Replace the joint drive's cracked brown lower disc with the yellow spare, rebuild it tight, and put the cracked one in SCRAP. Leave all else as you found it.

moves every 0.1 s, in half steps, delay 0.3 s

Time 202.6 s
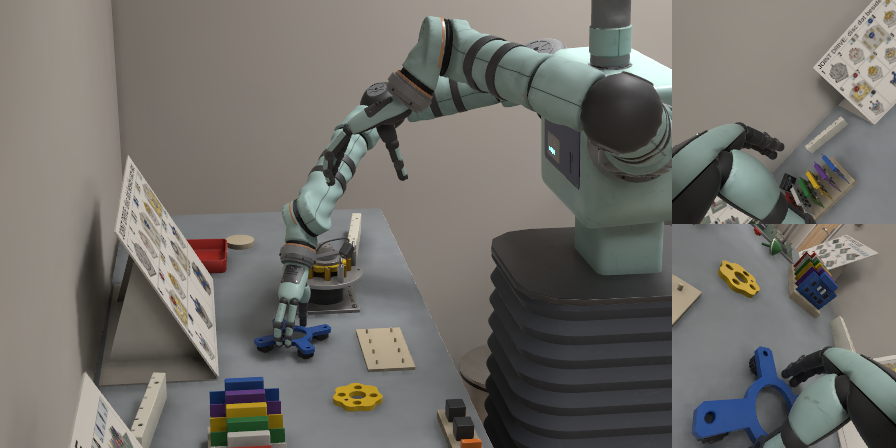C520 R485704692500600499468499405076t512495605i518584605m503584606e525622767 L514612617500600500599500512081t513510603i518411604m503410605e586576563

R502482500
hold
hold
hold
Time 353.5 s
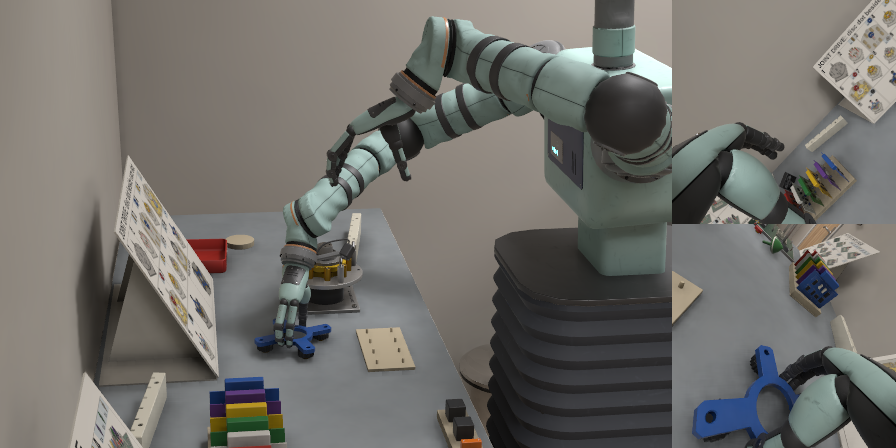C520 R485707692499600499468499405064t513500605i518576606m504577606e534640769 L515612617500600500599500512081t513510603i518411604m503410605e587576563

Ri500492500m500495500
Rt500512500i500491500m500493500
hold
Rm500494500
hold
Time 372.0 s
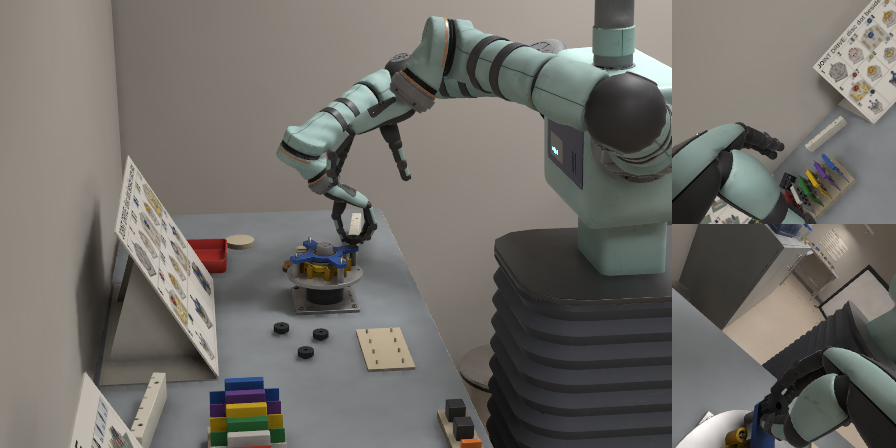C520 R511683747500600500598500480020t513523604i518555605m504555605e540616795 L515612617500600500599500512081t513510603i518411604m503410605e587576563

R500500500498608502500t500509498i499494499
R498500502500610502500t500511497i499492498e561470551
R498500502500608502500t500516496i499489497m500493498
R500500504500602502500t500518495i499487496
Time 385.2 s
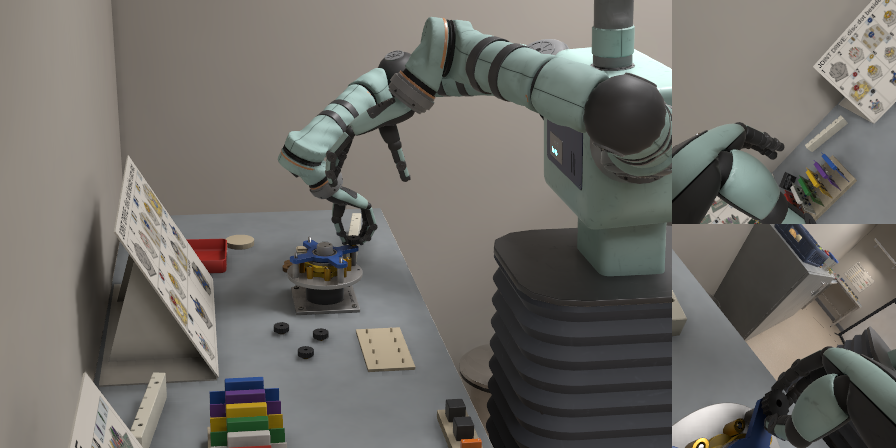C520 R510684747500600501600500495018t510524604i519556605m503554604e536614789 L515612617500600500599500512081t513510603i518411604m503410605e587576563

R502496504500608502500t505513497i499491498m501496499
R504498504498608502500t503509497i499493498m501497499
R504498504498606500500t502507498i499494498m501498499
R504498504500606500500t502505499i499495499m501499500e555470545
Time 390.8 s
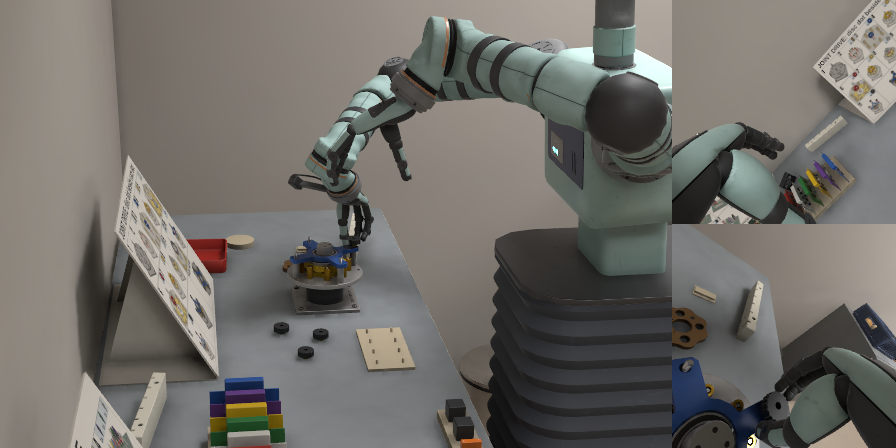C520 R511684747500600500553500585033t513516605i517562606m503562605e534617785 L515612617500600500599500512081t513510603i518411604m503410605e587576563

R502498502500502500500
R502498502500504500500t500505500i500494500m500494500
R502498500500506500500t500506499i500495499m500498499
R502496500500514500500t502524492i500484494m501493497
R502496500500528500500t504533485i499477490m501490495
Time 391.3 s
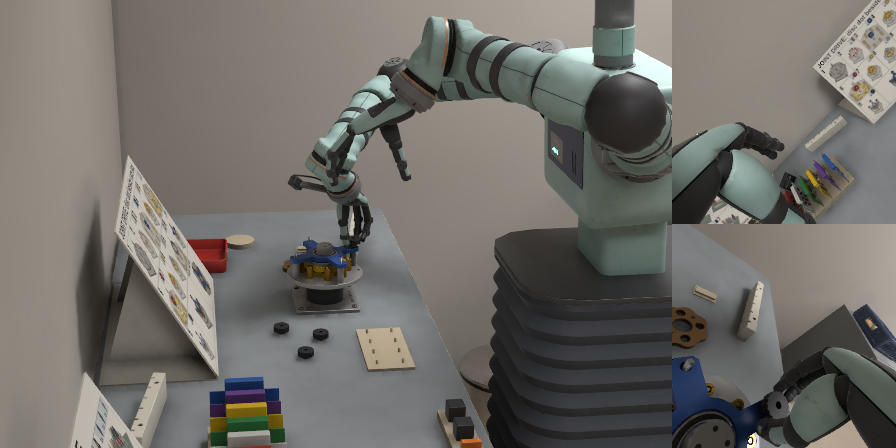C520 R511684747500600500554500584025t513520605i517557606m503558605e533617785 L515612617500600500599500512081t513510603i518411604m503410605e587576563

R502496500500550502500t503530487i499480492m500491496
R502496500500578502500i500479492m500490497
R504496500500598500500t502527489i501479493
R502496502500606500500t503526490i499481493m501491497
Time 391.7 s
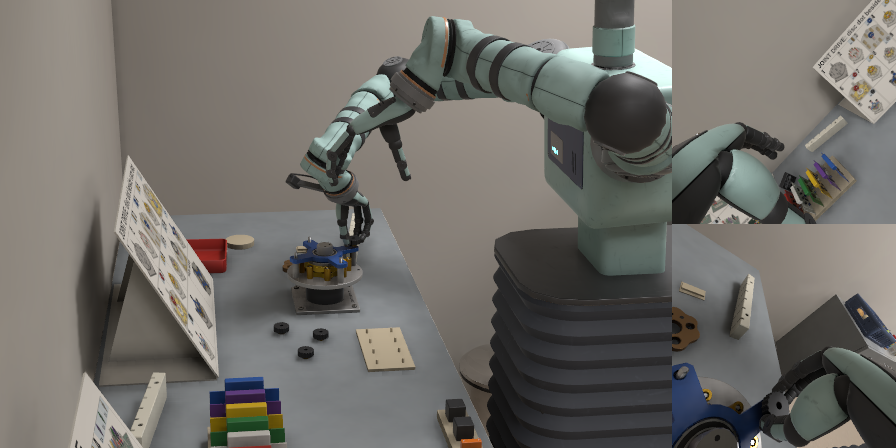C520 R510684747500600500567500574020t513523604i516556605m504556604e533616785 L515612617500600500599500512081t513510603i518411604m503410605e587576563

R502496502500608500500t503523491i498484494m501493497
R502496500498606500500t503517495i499487496m501495499
R502496500498604500500t503512497i499491497m500497499
R502496502500606502500t502508498i499493498m500498499
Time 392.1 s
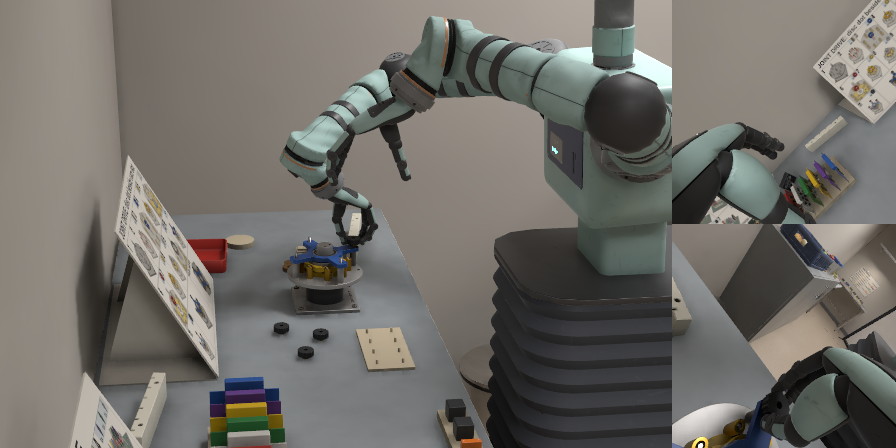C520 R511684747500600501600500508019t512523604i518555605m503555605e537615790 L515612617500600500599500512081t513510603i518411604m503410605e587576563

R502498502500606502500t502506499i499494499m500499500e551484557
R500498502498606502500
R500496502498606502500t502509498i499492498m500497499
R502498502500606502500
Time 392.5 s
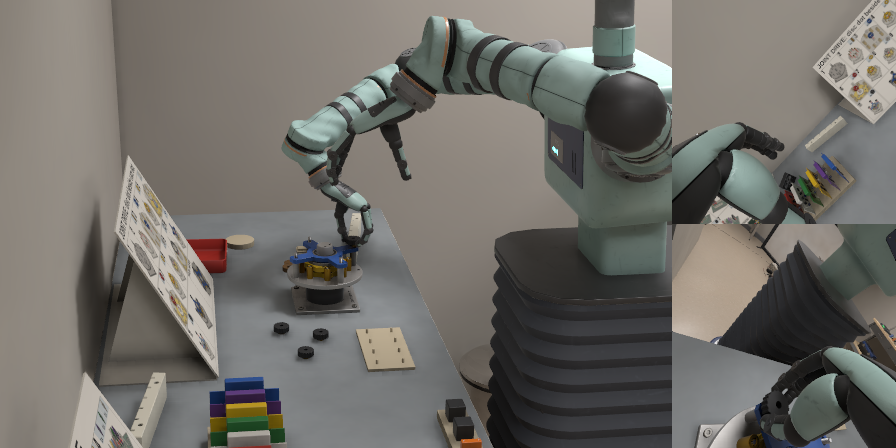C520 R511684747500600501574501433021t512522604i519556606m503556605e547613802 L515612617500600500599500512081t513510603i518411604m503410605e587576563

R502498502498602502500t501507498
R502498502498592502500t501508498i498491497
R502500504500584502500t500510497i498489497
R502498502500576502500t500513496i498487496m501496499
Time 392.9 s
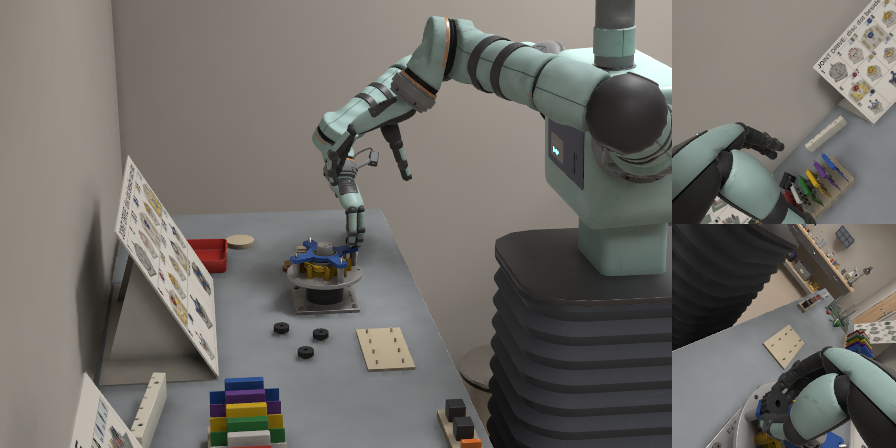C520 R511684747500600501493501400021t514523604i519557606m503556605e559607812 L515612617500600500599500512081t513510603i518411604m503410605e587576563

R504498500500568500500t500518494i499483494m501494498
R504498500500562500500t501520493i499482494e520520512
R504498502500570500500i499484495m500494498e526554511
R502498502500590502500
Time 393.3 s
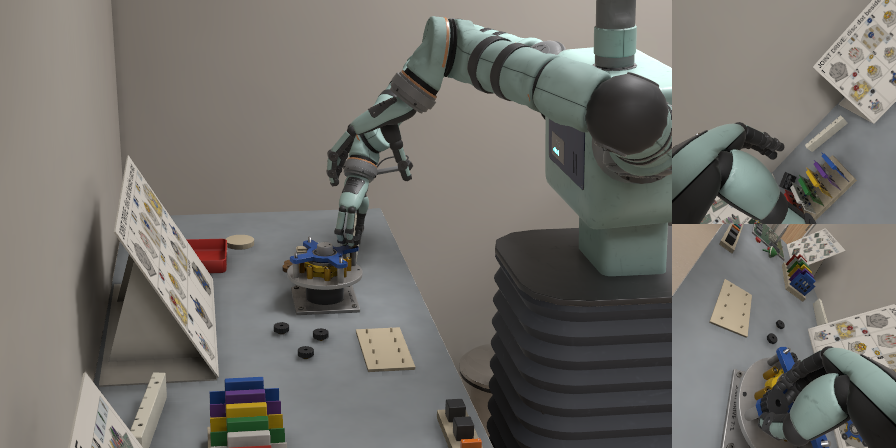C520 R511684747501600501443501418021t514523604i518557606m503556605e564602814 L515612617500600500599500512081t513510603i518411604m503410605e586576563

R502498502500604504500t502519494
R502498502500608502500t501517495i499486496
R500498502500610500500t501514496i499487496m501496499
R500498502502608500500t500512497i499488497
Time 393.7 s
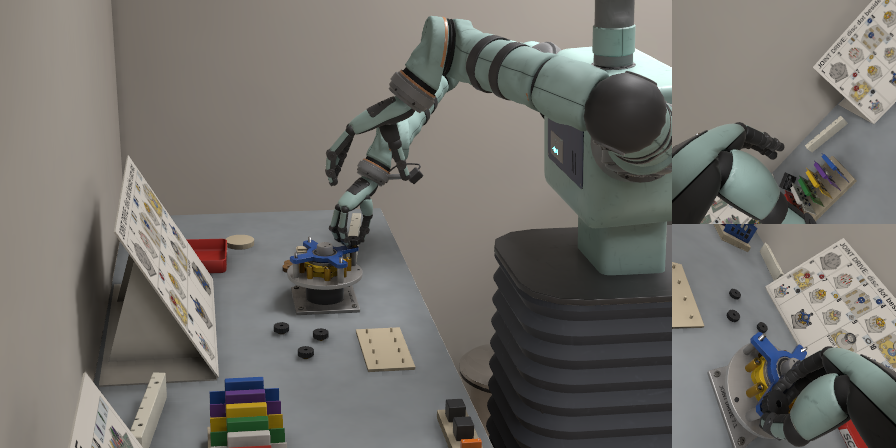C520 R511684747501600500406501465020t514523604i518556606m503555605e567614815 L515612617500600500599500512081t513510603i518411604m503410605e587576563

R502496500504586502500t500511497i499490497m500498499
R502496500504542502500t499511497i499492497
R502498500502510500500t500509498i499493498m500499500
Rt501509498i499494498m501500500
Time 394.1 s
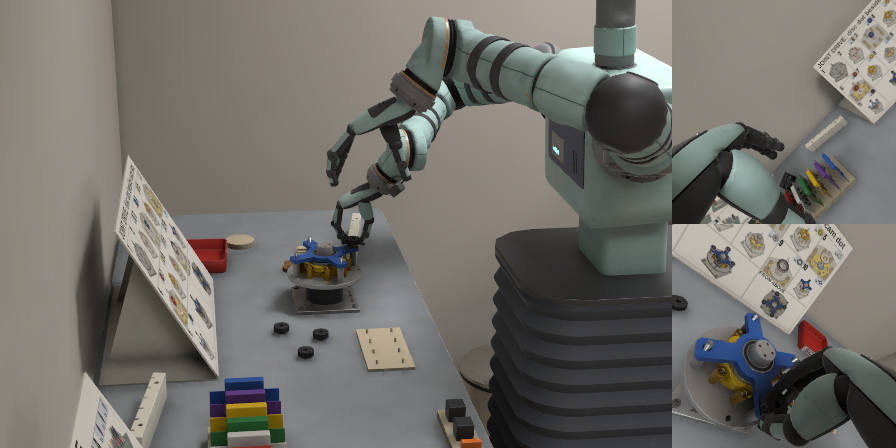C520 R511684747500600499410501543021t514522605i518555606m504555605e558630806 L515612617500600500599500512081t513510603i518411604m503410605e586576563

Rt502512497i499492498m500498500
Rt501507499i499495499m500499500
R502498502500494500500t500501500i500499500
R502498502500484500500t500499500i500501500m500501500
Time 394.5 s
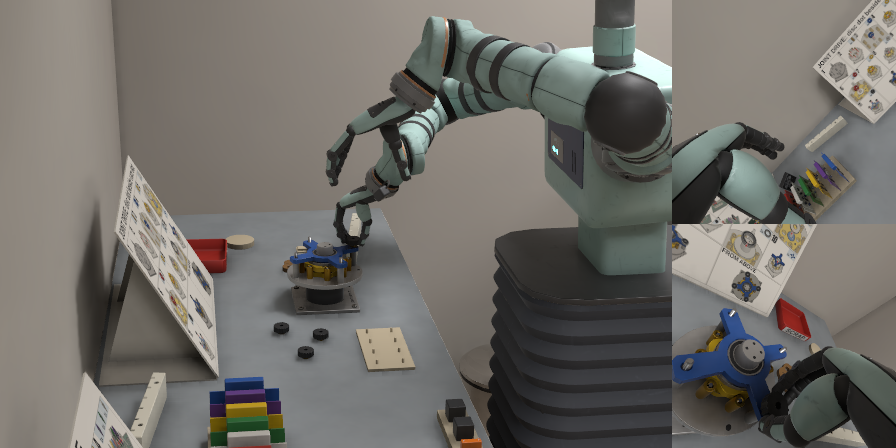C520 R511684747499600500415500553021t513521604i518555605m504555605e557631805 L515612617499600500599501512081t513510603i518411604m503410605e587576563

R504498502500470500500t500498500i500501500m500502500
R504498502500446500500t500498500i500502500m500503500
R502498502500418498500t499498500i500502500m500503500
R502498500500400498500t500497500i500505500m500505500
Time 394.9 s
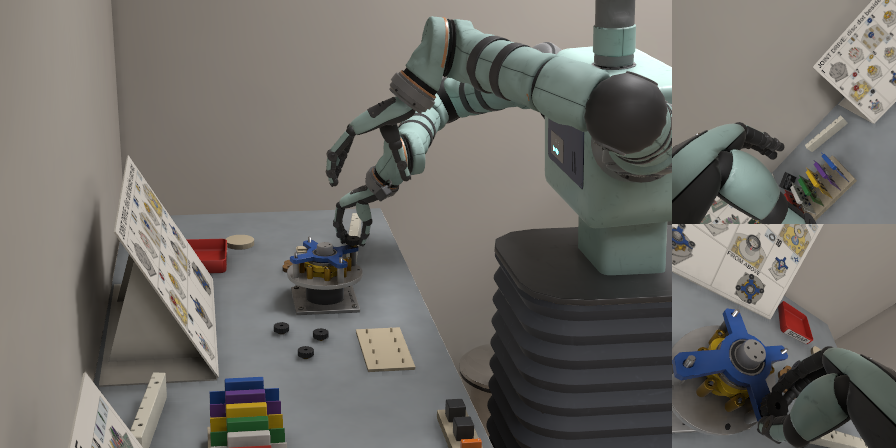C520 R511684747500600500411500545024t513520605i518557606m503556605e559629807 L515612617500600500599500512081t513510603i518411604m503410605e587576563

R504496500498392500500e535420533
R504496500498396500500
R502494500498410500500
R500494500496420500500
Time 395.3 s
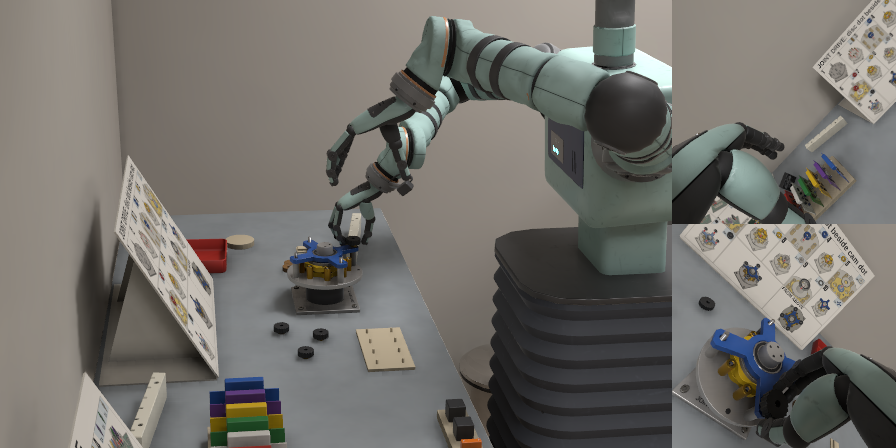C520 R511685747501600501401501484031t513517605i518561606m503560605e567615815 L515612617500600500599500512081t513510603i518411604m503410605e587576563

R500496502496424500500
R498496502498428500500
R498494500498430500500
R500496498498418498500
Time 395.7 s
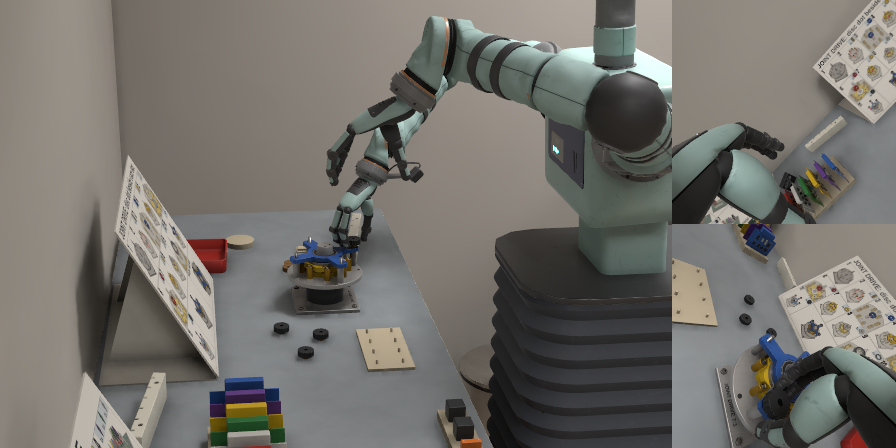C520 R511684748500600501433501425034t513516605i518563606m503562605e566605815 L515612617500600500599500512081t513510603i518411604m503410605e586576563

R502496498500404498500
R502496496498396500500
R500496496498392500500
R500496498500392500500e433526446
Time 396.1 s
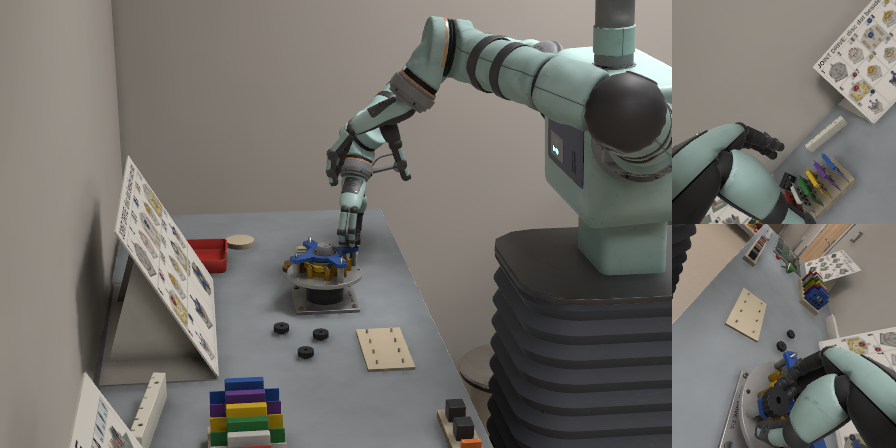C520 R511684748500600501487501401034t513516605i518563606m503562605e560609812 L515612617499600500599500512081t513510603i518411604m503410605e587576563

R502496498502392500500
R502496498504392500500
R502498498504392500500
R502498500504392500500
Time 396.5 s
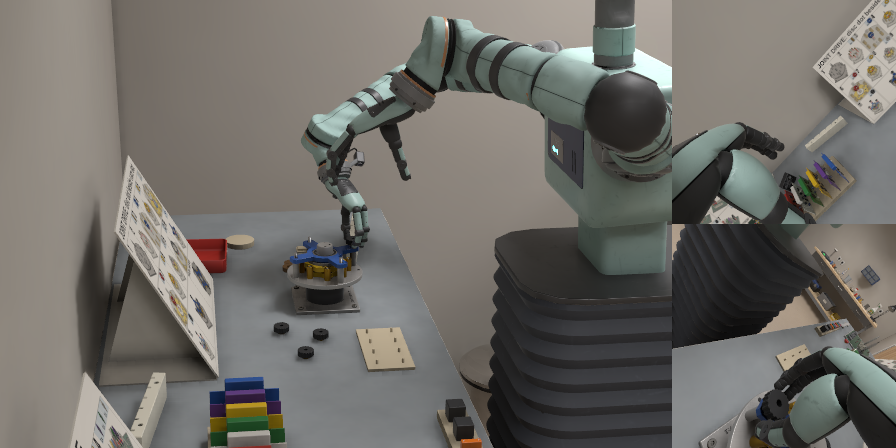C520 R511684748499600499563499422034t513516605i518563606m503562605e547616802 L515612617500600500599500512081t513510603i518411604m503410605e587576563

R502496500504392500500
R500496500502394502500
R500498500502394502500
R502498500504392502500
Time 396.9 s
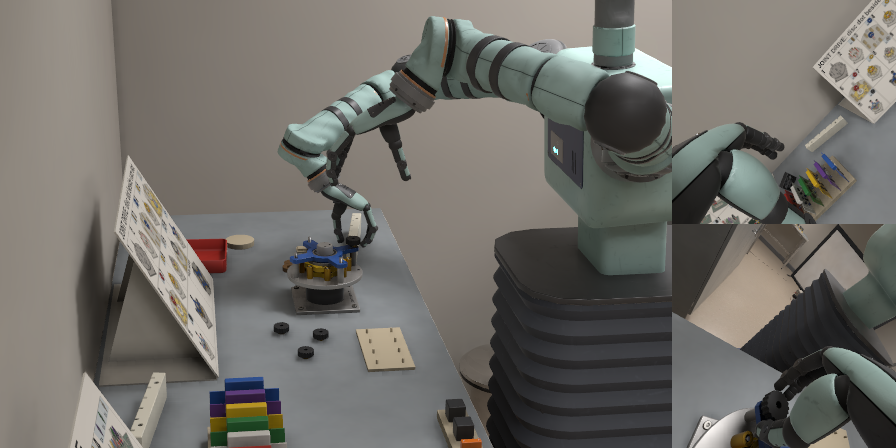C520 R511684747500600499600500493034t513516605i518563606m503562605e537617790 L515612617500600500599500512081t513510603i518411604m503410605e587576563

R502496500504392502500e486492480
R502496500502420502500
R500496500502464500500
R500498502
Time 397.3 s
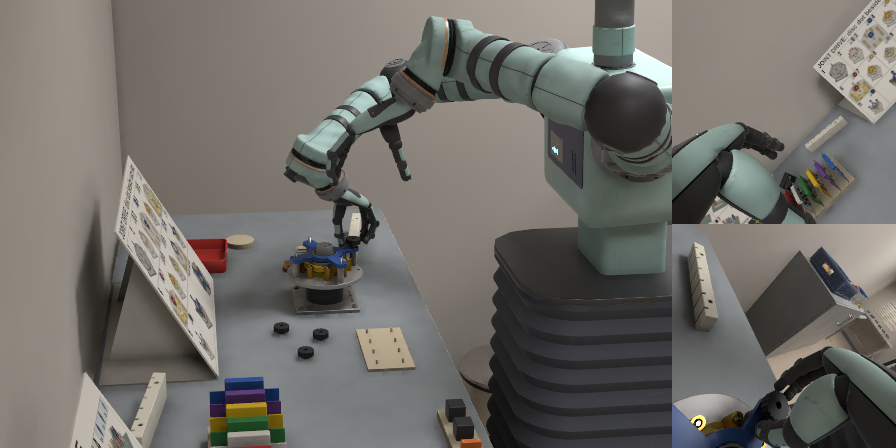C520 R511684747500600499573500568034t513516605i518563606m503562605e534617785 L515612617500600500599500512081t513510603i518411604m503410605e587576563

hold
Rt500503500i499498500m500499500
Rt500507500i499494500m500495500
R502496500500502502500i500494500
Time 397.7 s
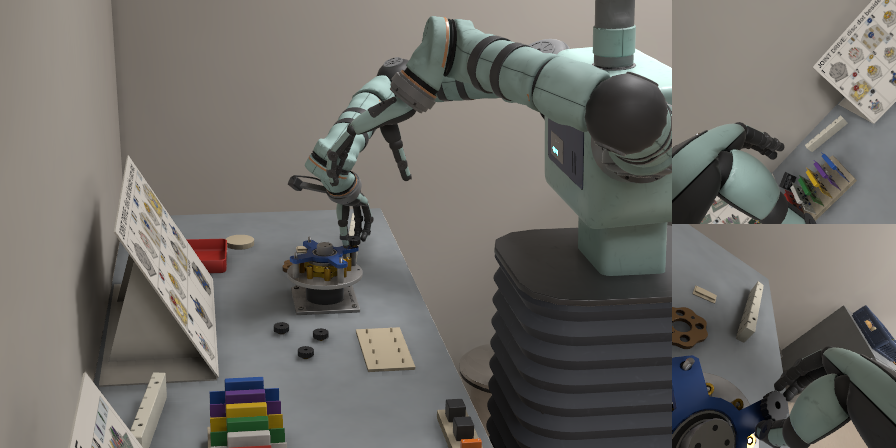C520 R511684747501600501553499585034t513516605i518563606m503562605e533617785 L515612617500600500599500512081t513510603i518411604m503410605e587576563

R502498500500504502500i500495500m500495500
R502498500498506500500t500507498i500495498m500499499
R502498502498518500500t501518494i499489496m500496498
R502498502500534500500t502524491i499485494m500494497
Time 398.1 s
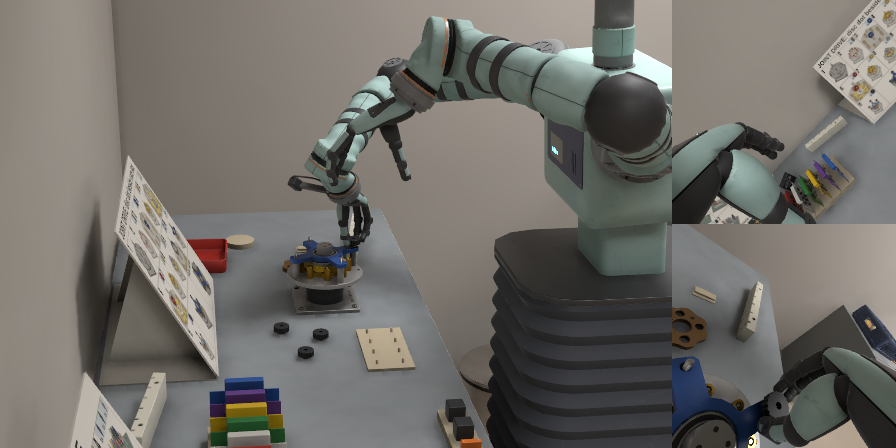C520 R510684747500600501554500584024t513521605i518558606m503558605e533617785 L515612617500600500599500512081t513510603i518411604m503410605e587576563

R504496502500560500500t503524491i499485495m500494498
R504496502500588500500t504529487i499481493m501492497
R504496500500602500500t505532485i499479492m501491497
R504496500500606500500t505533484i499478491m501490496
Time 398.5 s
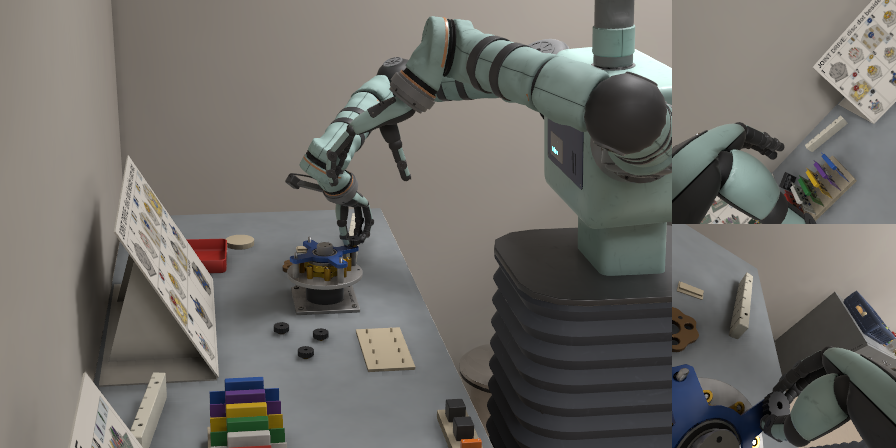C520 R510684747500600500575500566020t512523604i517556605m503556604e533616785 L514612617500600500599500512081t513510603i518411604m503410605e587576563

R504496500500608500500t504531486i500479492m500491497
R502496500498606502500t502527488i502481493m500493497
R502496500498606502500t501524490i502483494m501495498
R502496500500606500500t500519493i500487496m501496499
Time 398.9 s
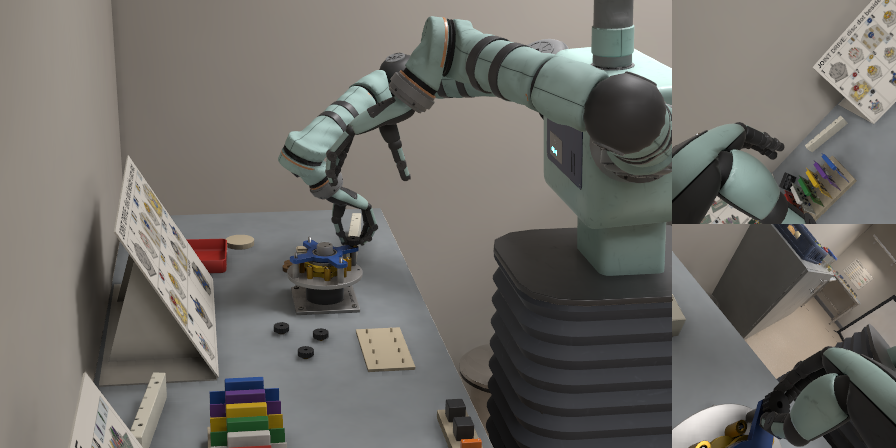C520 R511684747500600501600500502020t514524604i514557605m503556604e537615791 L515612617500600500599500512081t513510603i518411604m503410605e587576563

R502496500500606500500t500515495i499489497m500497499e553484555
R502496500498606502500t500513496i499490497m500497499
R502496500498606502500
R500496500498606502500t501514496i499489497e555466543
